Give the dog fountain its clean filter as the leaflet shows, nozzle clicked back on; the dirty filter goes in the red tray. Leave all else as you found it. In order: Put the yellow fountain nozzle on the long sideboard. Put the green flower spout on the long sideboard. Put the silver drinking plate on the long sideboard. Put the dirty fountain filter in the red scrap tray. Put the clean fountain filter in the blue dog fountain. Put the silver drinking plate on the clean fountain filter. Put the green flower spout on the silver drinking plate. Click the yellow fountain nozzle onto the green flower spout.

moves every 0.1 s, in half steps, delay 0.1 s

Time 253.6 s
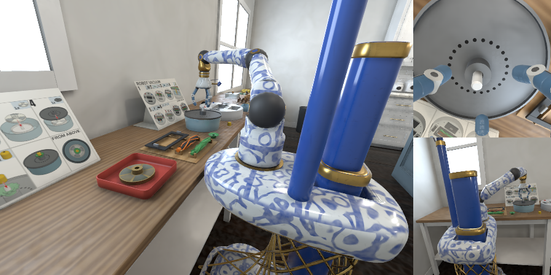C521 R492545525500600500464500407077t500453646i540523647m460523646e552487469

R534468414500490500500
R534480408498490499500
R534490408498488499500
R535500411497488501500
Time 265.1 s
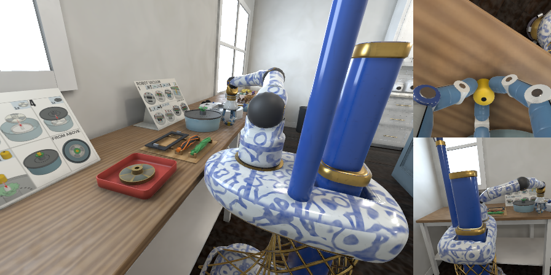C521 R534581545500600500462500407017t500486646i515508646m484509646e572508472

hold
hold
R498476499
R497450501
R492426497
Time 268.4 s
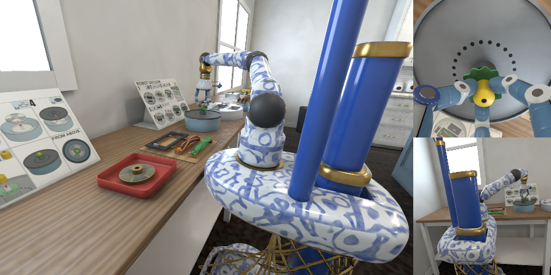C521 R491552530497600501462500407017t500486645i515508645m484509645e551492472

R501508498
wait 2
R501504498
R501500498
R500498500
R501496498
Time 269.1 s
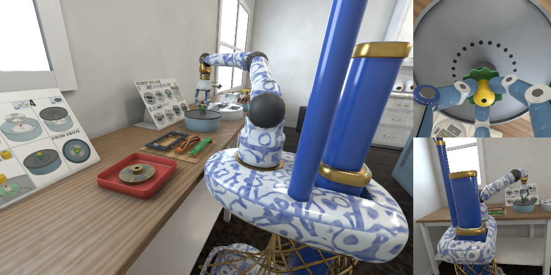C521 R491551530497600501462500407017t500486645i515508646m484509645e550492472

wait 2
R501498498t500509495i487493493m513493493
R501500498t500499500i499500500m501500500
Ri501500500m499500500
Rt500499500i501501500m499501500
Rt500499500i502501500m499501500
Rt500498500i502501500m499502500
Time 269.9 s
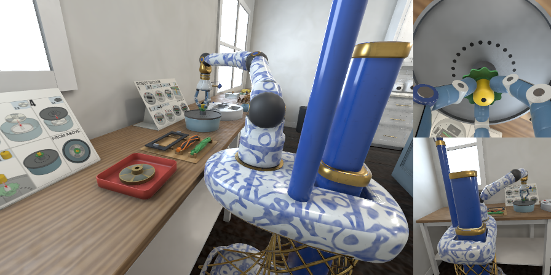C521 R492551530497600501462499407023t500483646i517510646m481510646e551492472

Rt500489500i508505500m493505500
Rt500482500i512507500m487508500
R500498500t500482500i516509500m484509500
R499484502t500476501i520512501m483509501
R500466500i517510500m486508500
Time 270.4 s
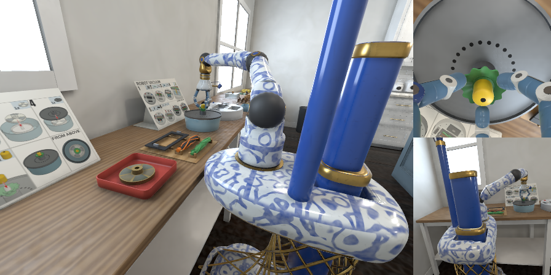C521 R492551530497600500462499407054t500465646i530517646m468519646e550492472

R500448500i509506500m492504500
R501438496t500497500i503502500m497502500
R506428483
R513426464
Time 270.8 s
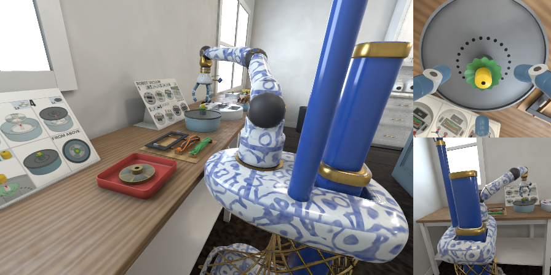C521 R492539530497600501462500407080t500452646i542524646m458524647e549487469

R522442446499500497500
R524466434498500495500e544452463
R521482444
R514490461
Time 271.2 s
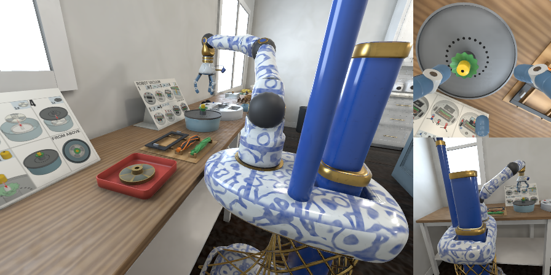C521 R496528518499600501462501407080t500452646i542524647m458524647e557477462

R507496481498500499500
R504500495
hold
hold
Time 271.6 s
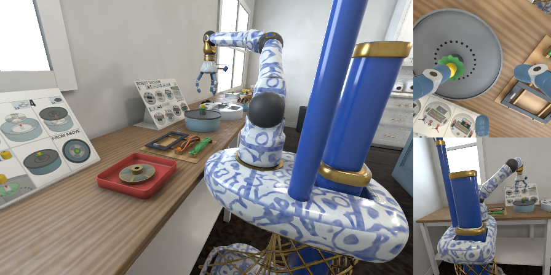C521 R498528514500600500462500407080t500452646i542524647m458524647e559476460

hold
hold
hold
hold
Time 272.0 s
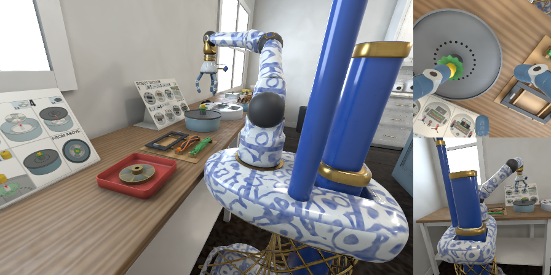C521 R498528514500600500462500407080t500452646i542524647m458524647e559476460

hold
hold
hold
hold
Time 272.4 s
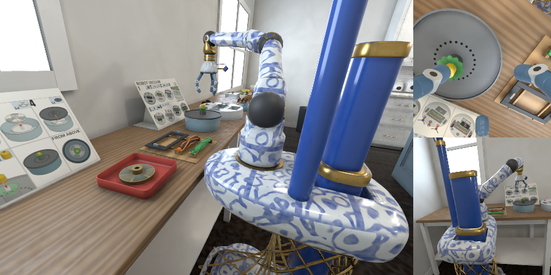C521 R498528514500600500462500407080t500452646i542524647m458524647e559476460

done
